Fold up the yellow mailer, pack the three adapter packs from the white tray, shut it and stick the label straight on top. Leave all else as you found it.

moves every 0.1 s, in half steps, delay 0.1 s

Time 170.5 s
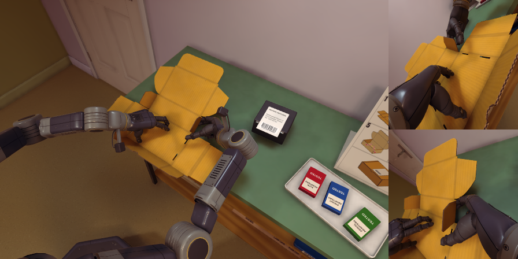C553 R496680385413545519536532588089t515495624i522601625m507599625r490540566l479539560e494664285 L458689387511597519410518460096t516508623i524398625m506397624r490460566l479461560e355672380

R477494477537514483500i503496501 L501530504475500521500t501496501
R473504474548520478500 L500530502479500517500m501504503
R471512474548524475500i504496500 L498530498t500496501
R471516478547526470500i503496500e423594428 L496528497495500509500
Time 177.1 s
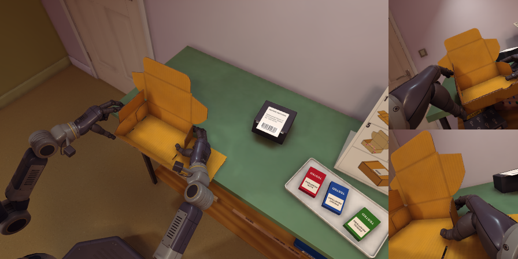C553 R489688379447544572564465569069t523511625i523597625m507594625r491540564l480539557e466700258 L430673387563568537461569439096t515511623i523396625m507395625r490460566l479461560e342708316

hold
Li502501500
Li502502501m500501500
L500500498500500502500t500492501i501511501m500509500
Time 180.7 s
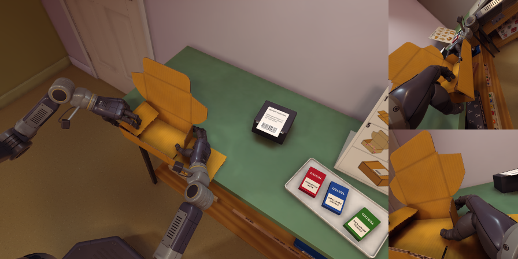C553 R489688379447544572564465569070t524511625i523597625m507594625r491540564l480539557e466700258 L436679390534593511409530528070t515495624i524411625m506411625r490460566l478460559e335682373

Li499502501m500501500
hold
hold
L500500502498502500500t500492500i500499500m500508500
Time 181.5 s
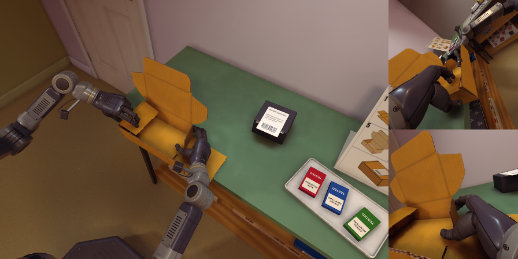C553 R489688379447544572564465569070t524511625i523597625m507594625r491540564l480539557e466700258 L436677392538593505413533537056t515484624i523410626m506416625r490460566l478461559e336679375

L502498502496508497500m500502500r500500497
L501498504496508497500t500498500i500502500l501500497
L501498504496508497500t500499500r500500497
L501498504496506497500l500499498
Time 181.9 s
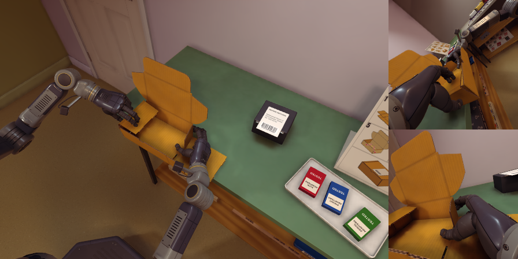C553 R489688379447544572564465569070t524511625i523597625m507594625r491540564l480539557e466700258 L436676392540592499417536542056t516485625i523413626m506416625r491460563l479461556e338678376

L502498502496506499500r500499498
L500500500498504500500r499499498l500499499
Lt500494499i500506500m500506499l500499499
L500500500t500493499m500507499r500499498l500499498
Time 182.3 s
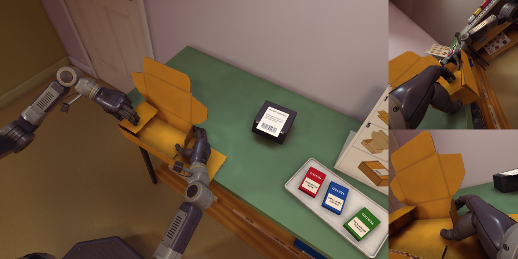C553 R489688379447544572564465569070t524511625i523597625m507594625r491540564l480539557e466700258 L436676393540591496418538544055t516485624i523413626m506416625r490459561l479460555e339677377

Lt500492499i500507500m500508499r500499497
Lt500498500i500503500m500504500l500500498
Lm500503500r500500499l501500500
Lr500500501
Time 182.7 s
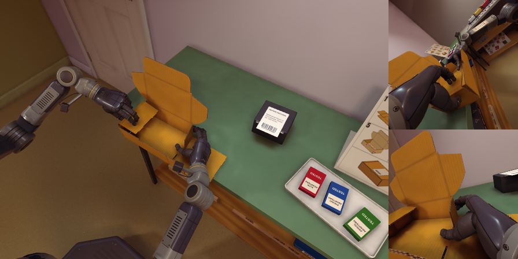C553 R489688379447544572564465569070t524511625i523597625m507594625r491540564l480539557e466700258 L436676393540591496419538544043t516478624i523419626m506421625r490458558l479459553e339677377

L500502500
L502506500502502502500r500500502l500501501
L504510503503502505500l500501501
L504510503505502505500l500501501
L506510503505504505500l500500501
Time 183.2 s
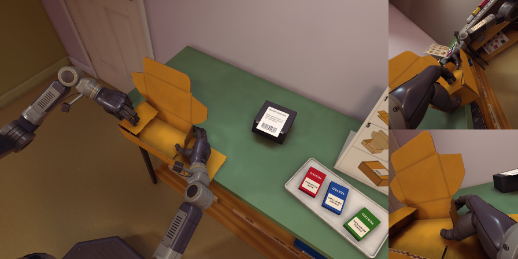C553 R489688379447544572564465569070t524511625i523597625m507594625r491540564l480539557e466700258 L437677393539592497418536545043t516478624i523419626m506422625r490458560l479460554e339677377

L506510503505504507500
L504510503505502507500r500500501
hold
hold
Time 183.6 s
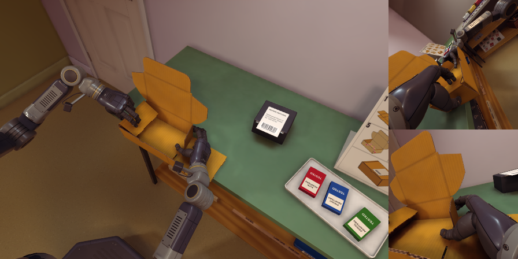C553 R489688379447544572564465569070t524511625i523597625m507594625r491540564l480539557e466700258 L437679394535594499418531548043t516478624i523419626m506422625r490458561l478460555e341675378

R500500500500500500500 L500500500500500500500
hold
hold
Rt493496499i501497500m500499500l500500501
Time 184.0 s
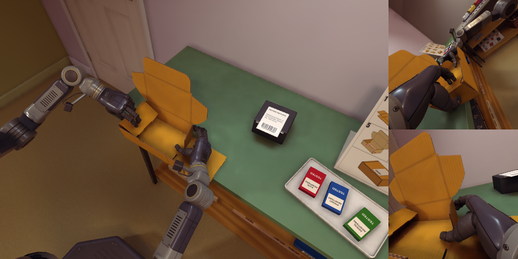C553 R489687379447544573564465568074t522505625i523595625m507594625r490540564l479540558e466700258 L438679394536593499418531548043t516478624i523419626m506422625r490458561l478460555e340675378

hold
hold
hold
R492524501498496500500 L502504500
R488538502496492499500 L502508500502500502500
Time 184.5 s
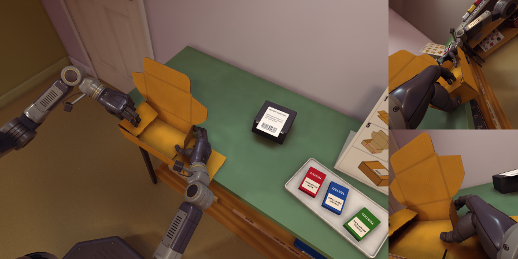C553 R489687379447543573564465568074t521504625i524593625m507593625r490540565l479540559e466700258 L437678394536593499418531548043t516478624i523419626m506422625r490458561l478460555e340675378

R485540504 L502510502505500505500
L503510507505502505500
L503512508505504505500
L501512508505502505500
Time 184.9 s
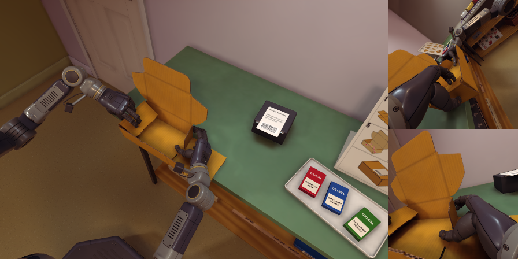C553 R489688378446544572563465569072t526507625i524595625m507593625r491540565l480540559e467700258 L438680394534594502418528550043t516478624i523419626m506422625r490458561l478460555e341674379

L501510506505502505500
L501510506505502507500
L499510508505504507500t500496500i500504500m500506500
L499510508505504505500
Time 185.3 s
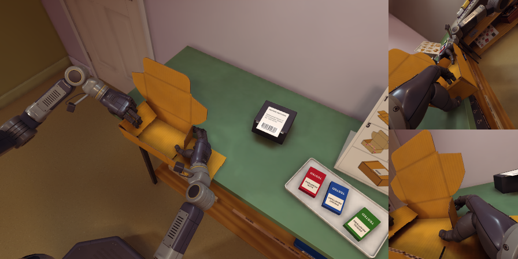C553 R489688378446545571563465570071t526507625i524595625m507593625r491540565l480540559e467700258 L438682396530595505418523553043t516478624i523419626m506422625r490458561l478460555e342673380

Li500504500
Lt500497499i500505499m500506499
L500502502t500497499
hold
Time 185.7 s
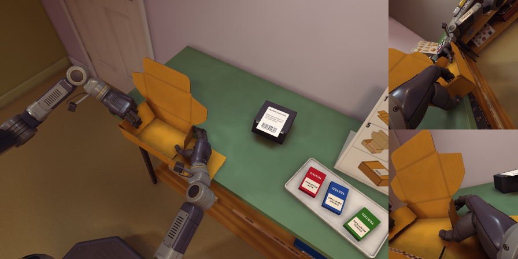C553 R489688378446545571562465570071t526507625i524595625m507593625r491540565l480540559e467700258 L438683396529596506419521555034t516473623i524424625m507426625r490458561l478460555e343673380

Lt500497500i500503500m499505500
Lt500496500i500504500m499506500r500500499
Lt500495499i500505500m499506499r500500498l501500499
Lt500494499i499506499m500508498
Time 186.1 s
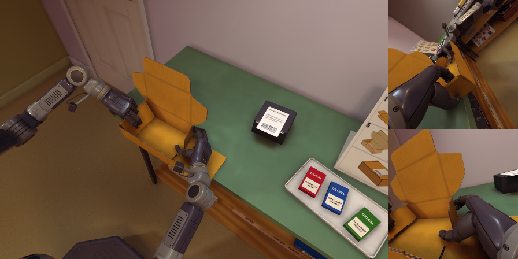C553 R489688378446545571562465570071t526507625i524595625m507593625r491540565l480540559e467700258 L438683396529596506419521555028t516470623i524426625m506428625r490458561l478460555e343673380

Lt500493498i499506499m500508498r500500498l500499498
Lt500492498i499506499m500508498
Lt500491498m500508498r499499498
Lt500490497i500504499l500500499
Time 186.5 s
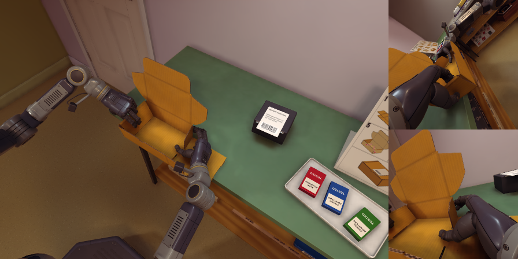C553 R489688379446545571562465570071t526507625i524595625m507593625r491540565l480540559e467700258 L437683396528596506419521554020t516467622i523431624m506432625r490458559l478459553e342673380

Lt500489497i500504499m500507498r500499498
Li500504500m499507498l500499499
Lm499507498l500499499
Lt501486495i500505499m499509497
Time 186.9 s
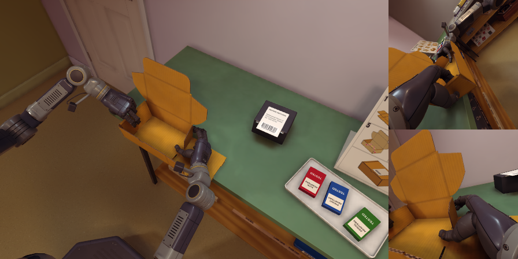C553 R489688379446545571562465570071t526507625i524594625m507593625r491540565l480540559e467700258 L437683396529596506419521554015t516465623i523435624m506435625r490457556l478458551e342673380

Lt501484495r500500501l501501501
Lt501482493i499507498m500511496
Lt501481493r500501502
Lt502480492i499508498m500512496
Lt502478492l500500501
Lt502477491i499509498m499513495
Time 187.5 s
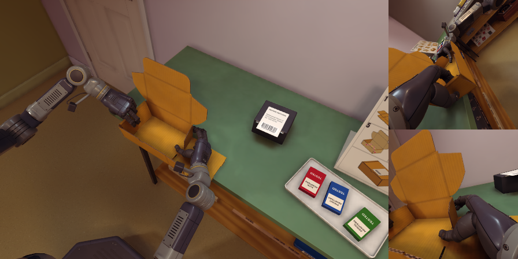C553 R489688379446545571562465570071t526507625i524594625m507593625r491540565l480540559e467700258 L437683396529596506419521554014t516465623i523436624m507436625r490458558l479459553e342673380

Lt502475490m499514495
Lt502475489i499510497m499514494
Lt502474488m499515493r500499499l500500499
Lt503473487i499511496
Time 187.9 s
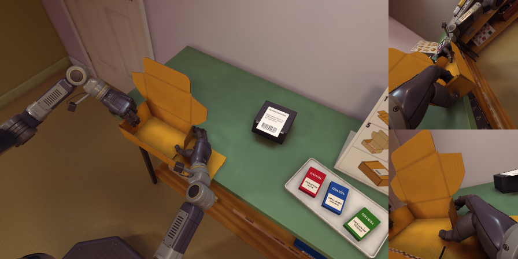C553 R489688379446545571562465570071t526507625i524595625m507593625r491540565l480540559e467700258 L437683396529596506419521554014t516465623i523436625m507436625r490458559l478459553e342673380

Lt503472487m499515493
Lt503471486m499515493
L502500500495500493500
L500500502490500486500t503470485i498511497m499515493r499500499
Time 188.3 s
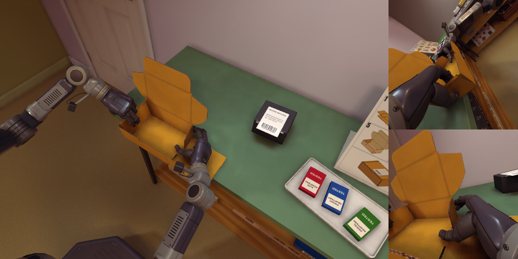C553 R489688379446545571563465570071t526507625i524595625m507593625r491540565l480540559e467700258 L437683397529596506419521554012t516464623i523437624m506438625r490457558l478459552e342673380

L500500502486500482500t503469484m499515493l501499499
L500500500487500480500t504468483i498512496m499517492
L500500500486498482500
L500498500486498482500t504466482m500516492r500500498l500500499
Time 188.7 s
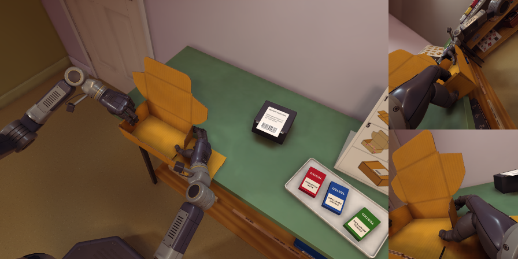C553 R489688379446545571563465570072t526507625i524595625m507593625r491540565l480540559e467700258 L437683397540592499422534553007t516462622i522441624m506440624r490457558l478458552e341678377

L502500500490500486500
L504500499493500491500
L505500497495500493500t504470483i499511496m497517491
hold
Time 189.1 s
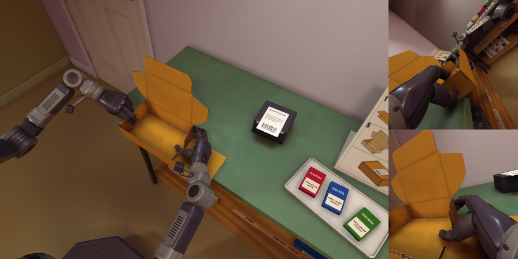C553 R489688379446545571563465570072t526507625i524595625m507593625r491540565l480540559e467700258 L436683397548587493425545549004t516460622i523441624m508440625r490457556l478458551e340681374

hold
hold
L508504497507500509500
L511508495515500520500e501472522
